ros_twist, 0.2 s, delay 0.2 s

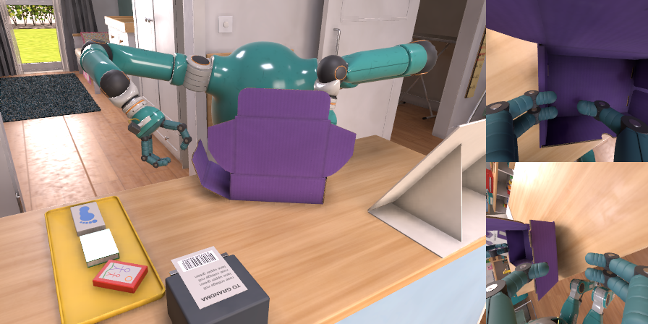R 520 -240 878, 19 65 -73, -2 -74 -67, 48, tips 0 -33 130, 12 32 131, -12 32 130. L 529 94 876, 12 -17 -98, -5 -98 17, 26, tips 0 22 129, 12 -22 131, -12 -20 131. Base. Camera 1375 -77 1269, -91 1 -42, 0 100 3

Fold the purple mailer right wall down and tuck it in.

right_twist: {linear: {x: 0.000, y: 0.000, z: 0.000}, angular: {x: 0.00, y: 0.00, z: 0.00}}
right_gripper: {position: 0.048}
right_thumb: {thumb_x: 0.000, thumb_y: 0.000, thumb_z: 0.000}
right_index: {index_x: 0.000, index_y: 0.000, index_z: 0.000}
right_middle: {middle_x: 0.000, middle_y: 0.000, middle_z: 0.000}
left_twist: {linear: {x: 0.000, y: 0.000, z: 0.000}, angular: {x: 0.00, y: 0.00, z: 0.00}}
left_gripper: {position: 0.032}
left_thumb: {thumb_x: 0.000, thumb_y: 0.000, thumb_z: 0.000}
left_index: {index_x: 0.000, index_y: 0.000, index_z: 0.000}
left_middle: {middle_x: 0.000, middle_y: 0.000, middle_z: 0.000}
cmd_vel: {linear: {x: 0.000, y: 0.000}, angular: {z: 0.00}}
